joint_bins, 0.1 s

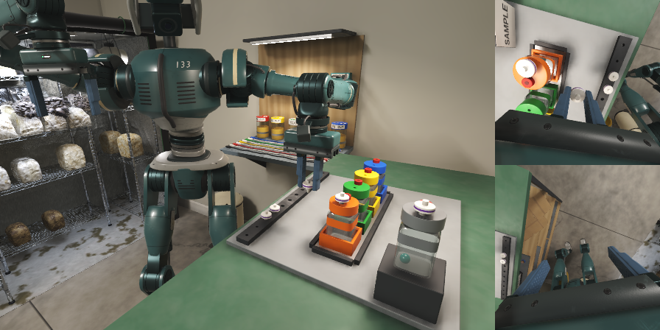R joints 114 37 -88 106 -67 100 -108, 398 -124 316, 0 0 -100, 0 -100 0, 110. L joints 45 77 -41 110 -97 97 -4, 393 397 137, 1 -1 -100, -55 -83 0, 25. Torso joints 441. Base. Camera 973 294 390, -94 -6 -34, -5 100 -3

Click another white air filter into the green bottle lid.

128 128 128 128 128 128 128 255 128 135 130 118 132 127 114 37 128 128 128 128
